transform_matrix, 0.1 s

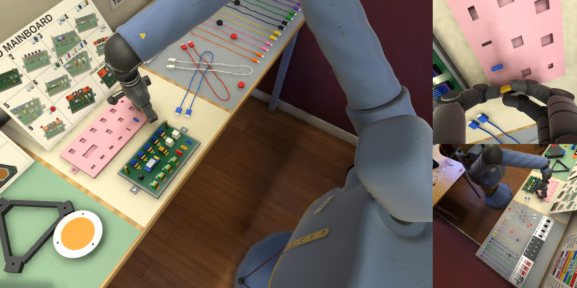R 768 -63 757, 1 -16 -99, 92 -38 7, 7, tips 0 -17 159, 15 18 160, -15 6 159. Base. Camera 235 357 1618, 27 -44 -85, -83 -56 3
matrix: 0.386 0.922 0.009 0.768 0.911 -0.380 -0.159 -0.063 -0.143 0.070 -0.987 0.757; gripper: 0.007; thumb: 0.000 -0.017 0.159; index: 0.015 0.018 0.160; middle: -0.015 0.006 0.159
base: 0.000 0.000 0.000

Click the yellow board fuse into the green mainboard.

matrix: 0.386 0.922 0.008 0.768 0.911 -0.380 -0.160 -0.064 -0.145 0.069 -0.987 0.755; gripper: 0.014; thumb: 0.000 -0.021 0.159; index: 0.015 0.022 0.160; middle: -0.015 0.011 0.159
